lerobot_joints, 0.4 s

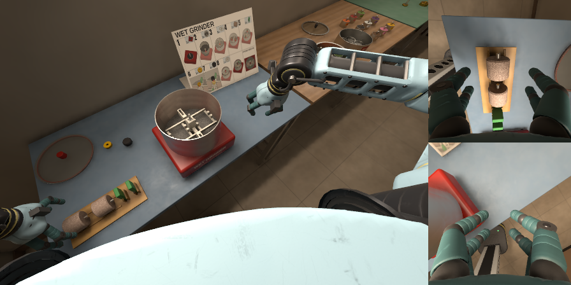R joints 92 68 -95 127 -107 78 -20, 447 -237 205, 30 0 -95, -16 -99 -5, 34, tips 18 -25 131, 19 25 131, -19 25 131, -19 -25 131. L joints 60 123 -95 141 -109 55 50, 223 422 107, 8 4 -100, 90 44 8, 95, tips 19 56 131, 19 -56 131, -19 -56 131, -19 55 131. Torso joints 804. Base. Camera 114 -13 627, 48 -9 -87, -19 -98 0
{"right_j1.pos": 91.5, "right_j2.pos": 68.1, "right_j3.pos": -95.0, "right_j4.pos": 126.6, "right_j5.pos": -106.9, "right_j6.pos": 78.0, "right_j7.pos": -20.0, "right_grip.pos": 31, "right_thumb_x.pos": 18.3, "right_thumb_y.pos": -25.4, "right_thumb_z.pos": 130.8, "right_index_x.pos": 18.6, "right_index_y.pos": 25.2, "right_index_z.pos": 130.7, "right_middle_x.pos": -18.6, "right_middle_y.pos": 24.8, "right_middle_z.pos": 130.9, "right_ring_x.pos": -18.6, "right_ring_y.pos": -25.3, "right_ring_z.pos": 130.7, "left_j1.pos": 59.8, "left_j2.pos": 123.2, "left_j3.pos": -95.4, "left_j4.pos": 141.0, "left_j5.pos": -109.2, "left_j6.pos": 54.9, "left_j7.pos": 49.8, "left_grip.pos": 85, "left_thumb_x.pos": 18.6, "left_thumb_y.pos": 55.5, "left_thumb_z.pos": 130.9, "left_index_x.pos": 18.6, "left_index_y.pos": -55.6, "left_index_z.pos": 131.3, "left_middle_x.pos": -18.6, "left_middle_y.pos": -55.7, "left_middle_z.pos": 131.3, "left_ring_x.pos": -18.6, "left_ring_y.pos": 55.4, "left_ring_z.pos": 131.4, "t1.pos": 804.4, "forward.pos": 0.0, "left.pos": 0.0, "turn_left.pos": 0.0}

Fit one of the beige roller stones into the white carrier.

{"right_j1.pos": 91.5, "right_j2.pos": 68.3, "right_j3.pos": -95.0, "right_j4.pos": 126.7, "right_j5.pos": -106.9, "right_j6.pos": 77.9, "right_j7.pos": -20.0, "right_grip.pos": 31, "right_thumb_x.pos": 18.3, "right_thumb_y.pos": -25.5, "right_thumb_z.pos": 130.8, "right_index_x.pos": 18.6, "right_index_y.pos": 24.9, "right_index_z.pos": 130.6, "right_middle_x.pos": -18.6, "right_middle_y.pos": 24.9, "right_middle_z.pos": 130.9, "right_ring_x.pos": -18.6, "right_ring_y.pos": -25.1, "right_ring_z.pos": 130.4, "left_j1.pos": 59.8, "left_j2.pos": 123.2, "left_j3.pos": -95.4, "left_j4.pos": 141.1, "left_j5.pos": -109.2, "left_j6.pos": 55.0, "left_j7.pos": 49.8, "left_grip.pos": 85, "left_thumb_x.pos": 18.6, "left_thumb_y.pos": 55.9, "left_thumb_z.pos": 130.9, "left_index_x.pos": 18.6, "left_index_y.pos": -55.9, "left_index_z.pos": 131.3, "left_middle_x.pos": -18.6, "left_middle_y.pos": -55.7, "left_middle_z.pos": 131.2, "left_ring_x.pos": -18.6, "left_ring_y.pos": 56.2, "left_ring_z.pos": 131.2, "t1.pos": 804.4, "forward.pos": 0.1, "left.pos": 0.4, "turn_left.pos": -0.1}
